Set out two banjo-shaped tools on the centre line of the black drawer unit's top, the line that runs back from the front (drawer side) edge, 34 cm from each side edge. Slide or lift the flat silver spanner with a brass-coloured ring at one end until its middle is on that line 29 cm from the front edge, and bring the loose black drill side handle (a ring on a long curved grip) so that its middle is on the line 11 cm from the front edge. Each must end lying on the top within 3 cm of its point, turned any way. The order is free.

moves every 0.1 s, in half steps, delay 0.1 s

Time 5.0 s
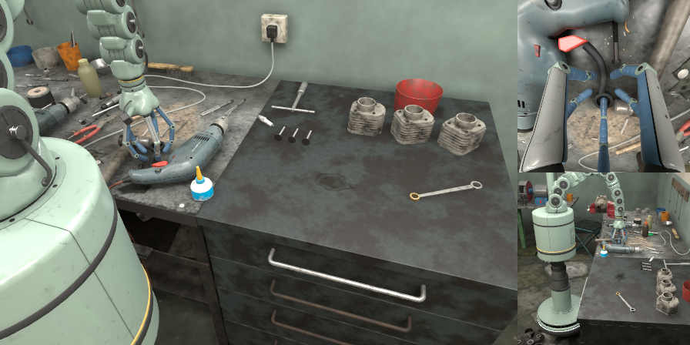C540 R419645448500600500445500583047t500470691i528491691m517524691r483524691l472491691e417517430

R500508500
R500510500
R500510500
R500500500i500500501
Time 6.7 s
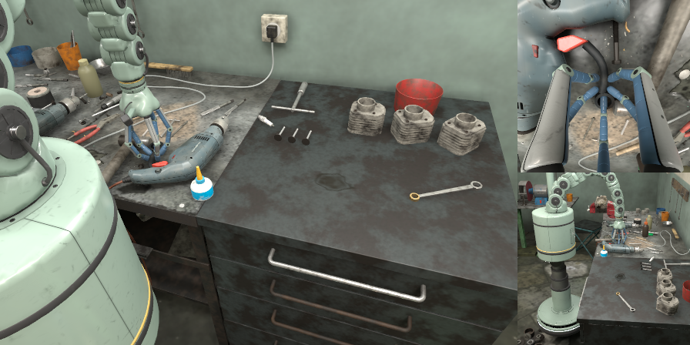C540 R419646448500600500445500583028t500476692i520493691m508511691r486519692l484495692e417517430

Rt500516495i479507493m491487493r513482493l520506492
Rt500519493i474509489m487483490r516478489l525508488
Rt500514495i478507491m491487493r514481491l521507491
Rt500511496i482506493m493491495r511485493l517506493
R501498504501500502500
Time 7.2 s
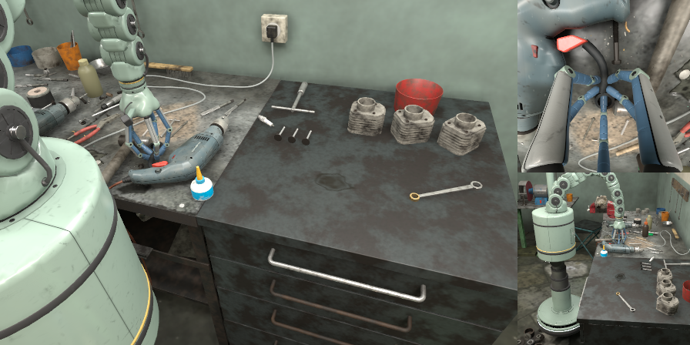C540 R419646448500600500445500583021t500481691i517494691m506508690r488516691l487496691e417518430

R503496510504500502500
R505492516510500502500
R507488518511500504500
R509486518510500502500
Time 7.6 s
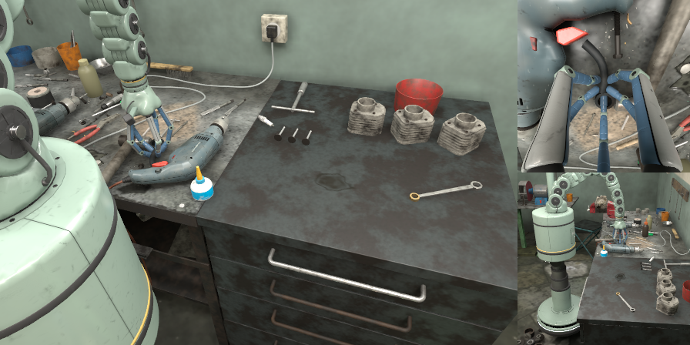C540 R420644452498600506445494583021t500480691i517494691m506508690r488516691l487496691e421516429

R510486522507500502500t500512496i481506493m492490495r512483493l518506492
R508480522506500501500t500514495i479507491m491488494r513481491l521507491
R505468516501500502500t500516494i476508490m490486493r515479490l523508490
R503454510496500498500t500517493i475508489m489486492l524508489
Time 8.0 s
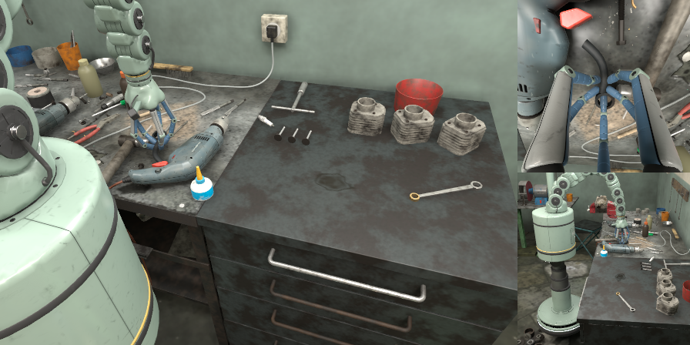C540 R422640456497600509445491583021t500481691i517494691m506508690r488516691l487496691e423513428

R501442507490500498500m489486492
R498442507489500496500m489486492l523508489
R499454506489500496500
R500472503490500498500
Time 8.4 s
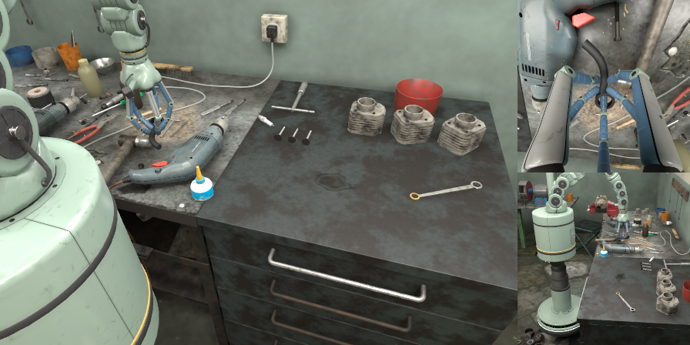C540 R422628457499600503445498583020t500481691i517494691m506508689r488516691l487496691e420505428

R501488502
hold
hold
R498500501
hold
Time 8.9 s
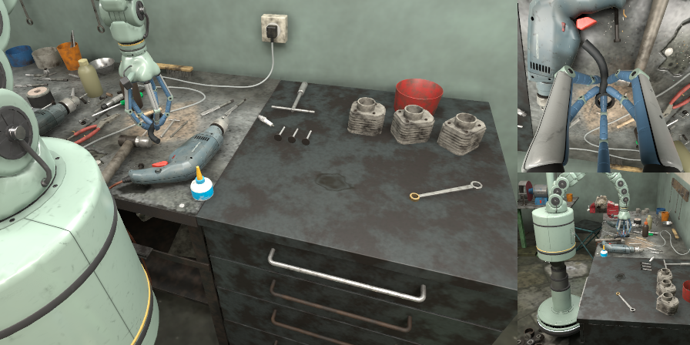C540 R422627457500600500445500583020t500481691i517494691m506508689r488516691l487496691e419504428

R502498499
R513488494
R529476485
R554464472m489487493r515478490
R574460461499500498500
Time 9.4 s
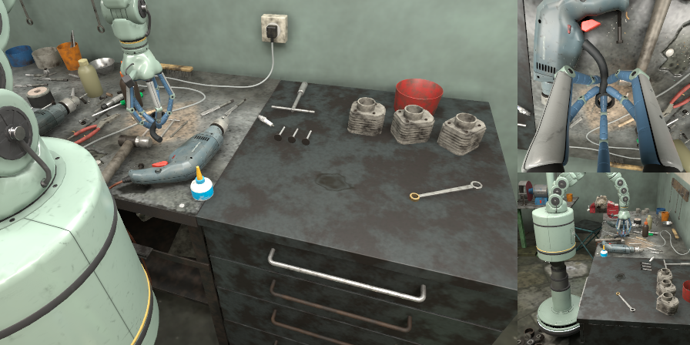C540 R426624455500600501445499583020t500481691i517494691m506508689r488516691l487496691e425500425

R588466453
R595474452
R600486448
R601496444
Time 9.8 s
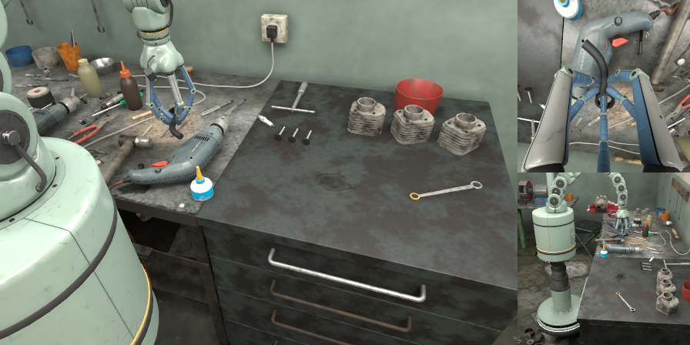C540 R445617445500600501445499583020t500481691i517494691m506508690r488516691l487496691e441494416

R600502446
R601502447m489487493r515478489l523508489
R600502448m489487493r515478489l523508489
R600504448m489487493r515478489l523508489
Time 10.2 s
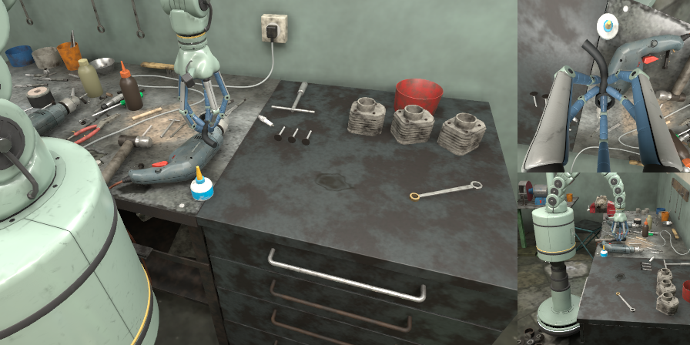C540 R467617434499600501445499583020t500481691i517494691m506508690r489516691l487496691e459494407

R600506448m489487493r515478489l523508489
R600510448m489487493r515478489l523508489
R598512447m489488493r515478489l523508489
R598514447m489488493r515478489l523508489
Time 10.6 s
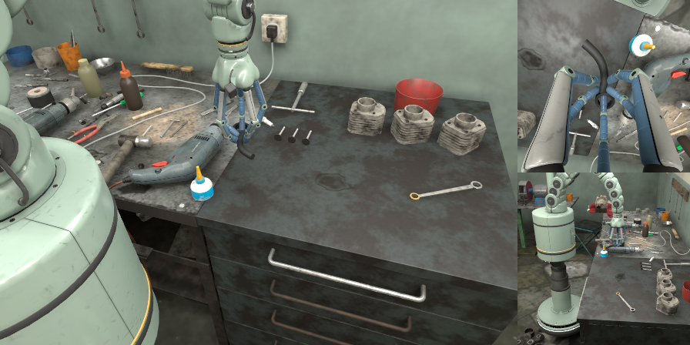C540 R488619423499600500445499583020t500481691i517494691m506508690r489516691l487496691e475497396

R601516450m489488493r514478489l523508489
R599518451m489488493r514478489l523508489
R595522449m489488494r514478489l523508490
R598524452m489488494r514478489l523508490
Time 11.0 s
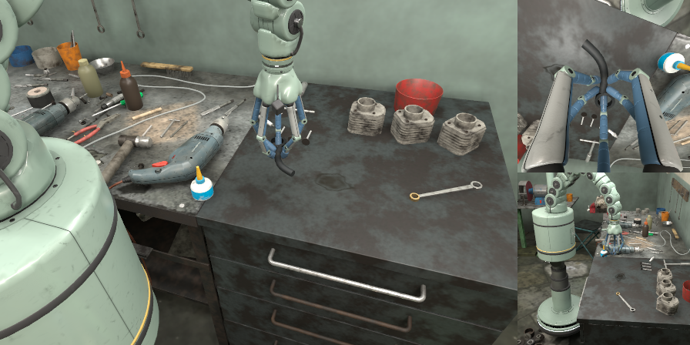C540 R509623412499600500445499583020t500481691i517494691m506508690r489516691l487496691e489504387

R598528452m489488493r514478489l523508489
R595534452m489488493r514478489l523509489
R592544455m489488493r514478489l523509489
R581558458m489488493r514478489l523509489
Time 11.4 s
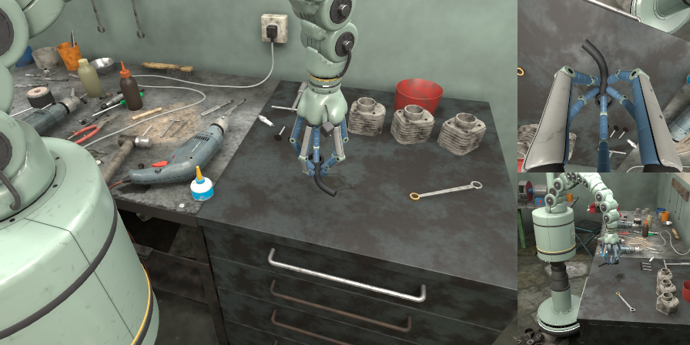C540 R530629401499600500445499583020t500481691i517494691m506508690r489516691l487496691e499516382

R566566470m489488493r514478489l523509489
R543564481m489488493r514478489l523509489
R522552490m489488493r514478489l523509489
R513536497i475508489m489488493r514478489l523509489
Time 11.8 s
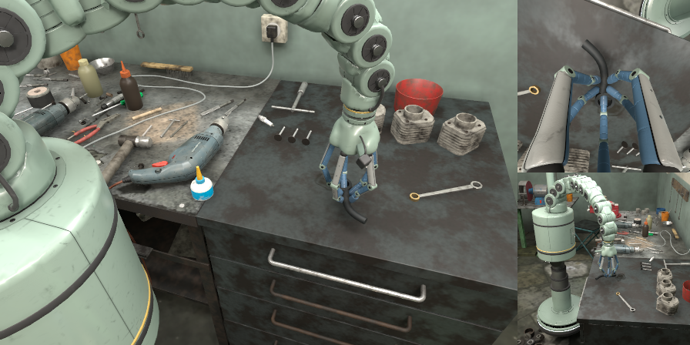C540 R542642394499600500445499583020t500481691i517494691m506508690r489516691l487496691e504531383

R504518502m489488493r514478489l523509489
R500506503m489488493r514478489l523509489
R498502501m489488493r514478489l523509489
Rm489488493r514478489l523509489
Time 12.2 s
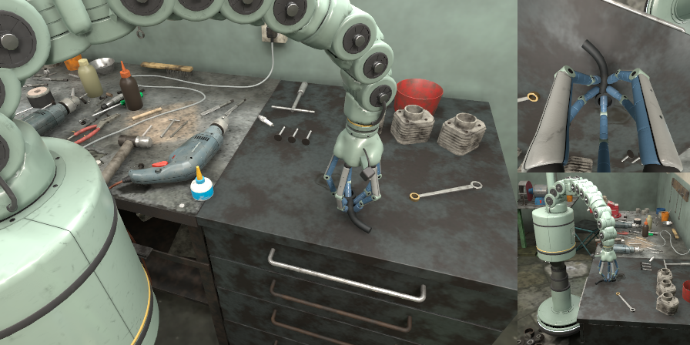C540 R543646394500600500445500583020t500481691i517494691m506508690r488516691l487496691e505533383

Rm489488494r514478489l523509490
Rm489488494r514478489l523509490
Rt500509497i486504495m494494497r508487495l513505495
R500500500t500501500i499500500m499499500r501499500l501500500
Rt500499500i501500500m500501500r500501500l499500500
Rt500499500i501500500m501501500r499501500l499500500
Rt500499499i501500499m501502499r499501499l499500499
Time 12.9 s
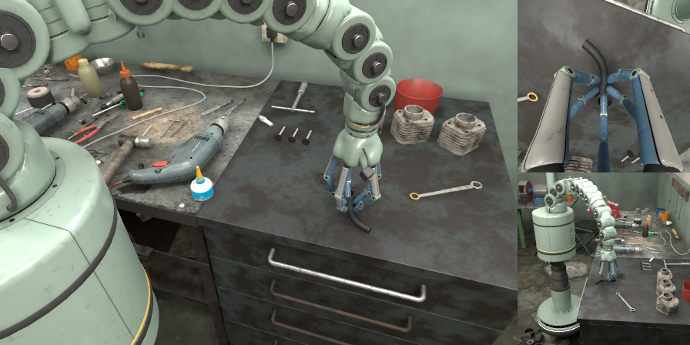C540 R543646394500600500445500583024t500479691i519494692m507509691r487517692l485495692e504533383

Rt500498499i502499499m501502499r499502499l498499499
Rt500492500i508497500m508511501r496506500l488496500
Rt500489500i510497500m512516501l487496500
Rt500493500m509513501l491497500
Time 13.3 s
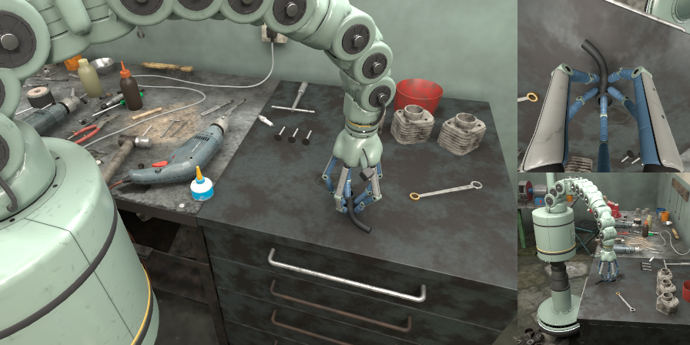C540 R543646394500600500445500583037t500472691i525492691m512517691r485521691l478493691e504533383

Rt500500501i503499500m503504500r499502500
Ri499500500
Rt500502500
hold
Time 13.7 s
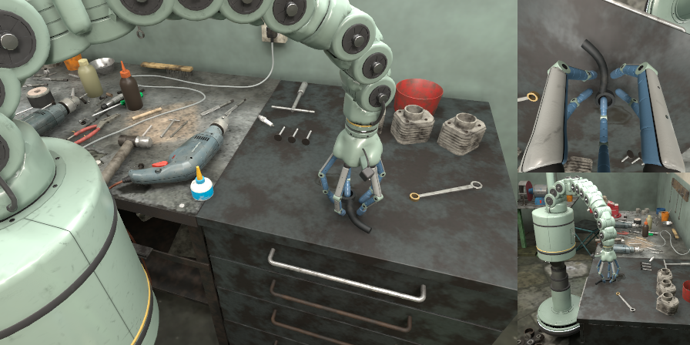C540 R543646394500600500445500583047t500470692i528491691m518524691r483524691l472491691e504533383

hold
R500480500500498500500
R503456500500496497500
R514432502501486494500
R528420503501474489500
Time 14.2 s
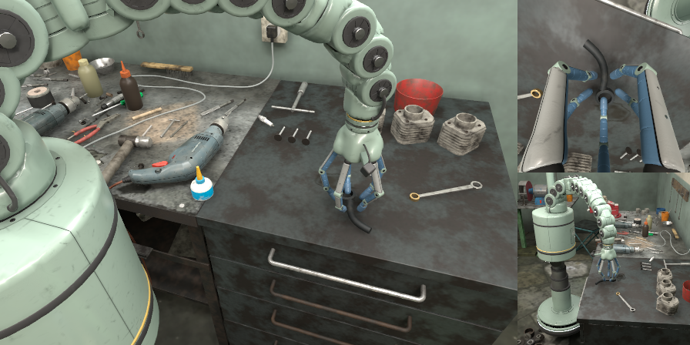C540 R543640395502600500443501582047t500470691i528491691m518524691r483524691l472491691e504525381

R548426502502468486500
R562440504502466486500
R581464505500466487500
R593480505500466484500
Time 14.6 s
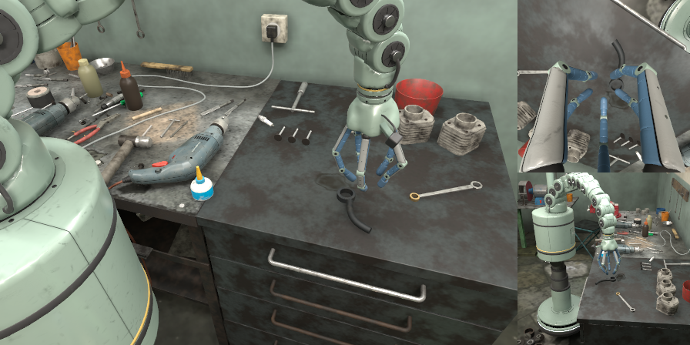C540 R555625396511599503425506566047t500470691i528491691m518524691r483524691l472491691e505519379

R599490505502466483500
R597494506503468485500
R578498504503476488500e537548483
R552502504501484489500e523530484
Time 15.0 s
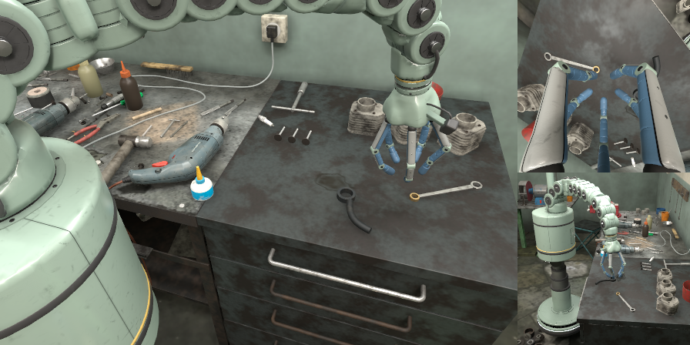C540 R575623397519598507413513547047t500470691i528491691m518524691r483524691l472491691e513530377

R528500500502492493500
hold
R502500499502500499500
hold
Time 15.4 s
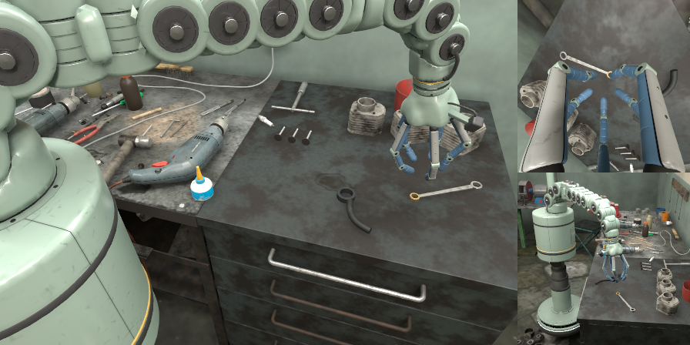C540 R581623398522597509411516542047t500470691i528491691m518524691r483524691l472491691e515533376

hold
R502500499
hold
R502500499
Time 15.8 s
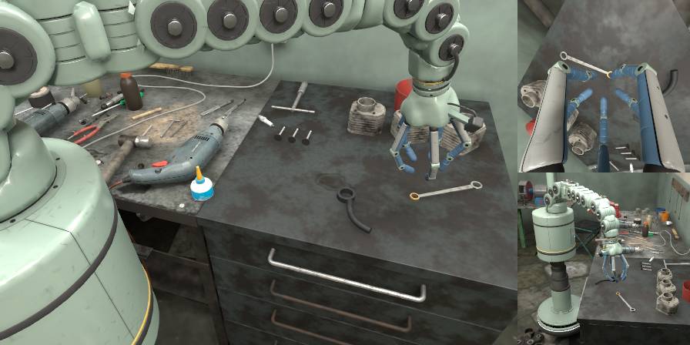C540 R580623398522597510411516542047t500470691i528491691m518524691r483524691l472491691e515532376

hold
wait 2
R503512500t500504500i496501500m498497500r503496500l504501500
R505524503500500497500
R505532503t500504500i496501500m498497500r503496500l504501500
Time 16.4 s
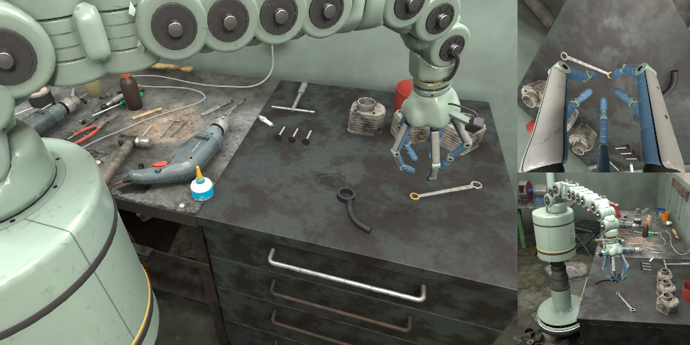C540 R581624398522597510411516542043t500473691i526492691m516523691r484522691l474491691e515535376

R505530503500502497500t500504500i496501500m498497500r503496500l504501500
R506530501t500504500i496501500m498497500r503496500l504501500
R504530502503500497500t500504500i496501500m498497500r503496500l504501500
R503528503503500497500t500504500i496501500m498497500r503496500l504501500
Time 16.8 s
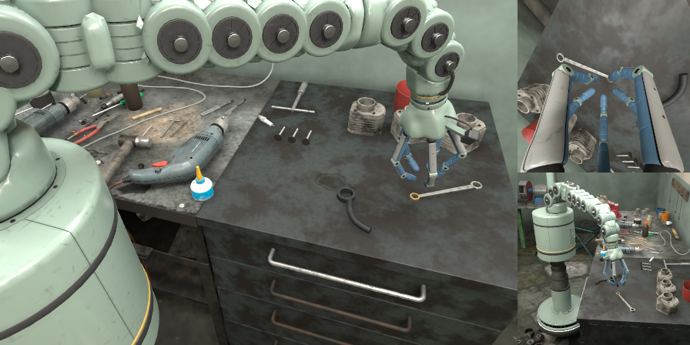C540 R582631398523597510411517543032t500478691i521493691m514519691r488517691l479493691e515541376

R503528503t500504500i496501500m498497500r503496500l504501500
R501532502t500504500i496501500m498497500r503496500l504501500e502522496
R500532500t500504500i496501500m498497500r503496500l504501500e505520493
R499532498t500504500i496501500m498497500r503496500l504501500e502518493
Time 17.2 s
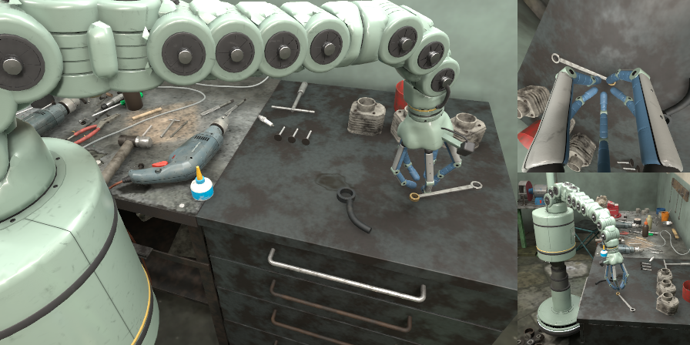C540 R583637399524596510412518543021t500483691i516495691m511515691r492512691l484495691e516546375

R497530500t500504500i496501500m498497500r503496500l504501500e502522496
R501514502t500504500i496501500m498497500r503496500l504501500
R502506499t500504500i496501500m498497500r503496500l504501500
Rt500504500i496501500m498497500r503496500l504501500
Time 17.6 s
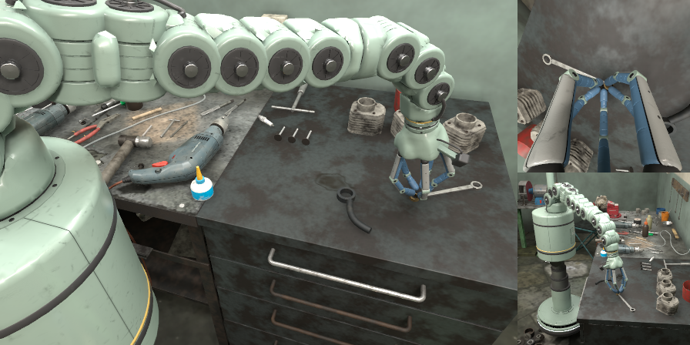C540 R582642399524596510411518543010t500489691i511496691m508512691r495507691l489496691e516550375

Rt500504500i496501500m498497500r503496500l504501500
Rt500504500i496501500m498497501l505502500
Rt500505500i495501500m498497500l506502499
Rt500506500i495502500m497496500l507502499
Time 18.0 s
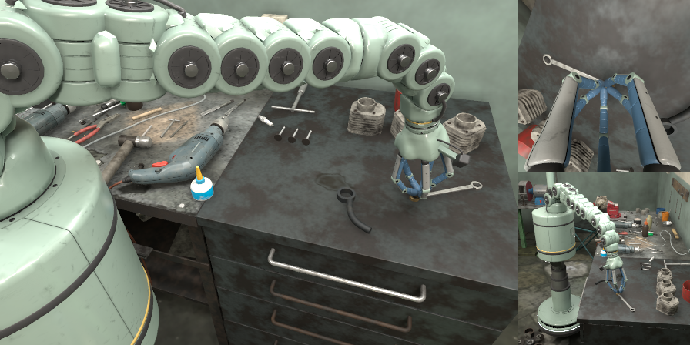C540 R582642399524596511412518543004t500492692i508497692m507509692r497504692l491497693e516550375

R498500501i494502499m496495499l507502499
hold
Rm495494499
Rt500508497i491503497m495494497r505494497l510503496
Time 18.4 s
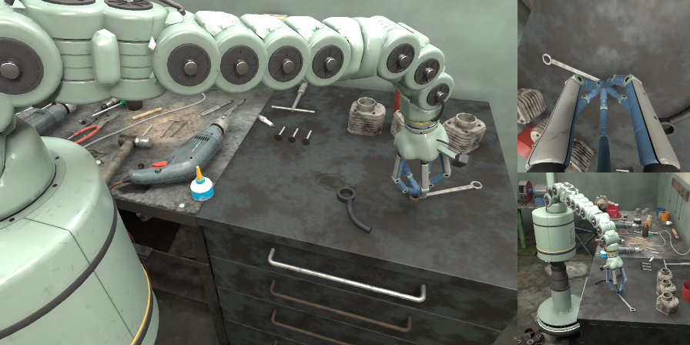C540 R582642399524596511411518543002t500493693i508498693m506508693r497504693l491497694e516549375

Rt500509496i490503496m495493496r505493496l511504495
Rt500508496i491503496l510503495
Rr505493497
Ri491503496r505493497l511503496
R502504499
R504508499r505492496
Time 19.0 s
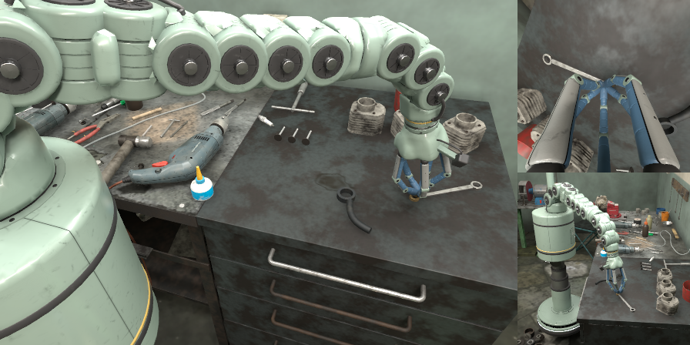C540 R582642399524596511412518543001t500494693i507498693m505507692r497504692l492497693e516550375

R502510499l510503495e505516493
R500510500i492503496e503506495
R500510500e502506493
R500512500
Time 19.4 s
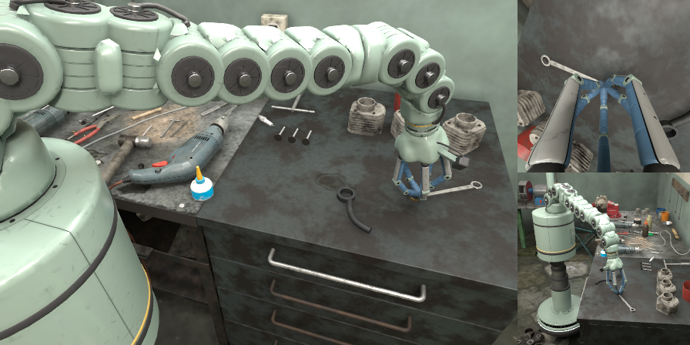C540 R583643399525596510412518543001t500494693i507498692m505507692r498503692l492497693e516553374

R500500500i493502497
Rl509503496
Rt500507497
Rt500507496
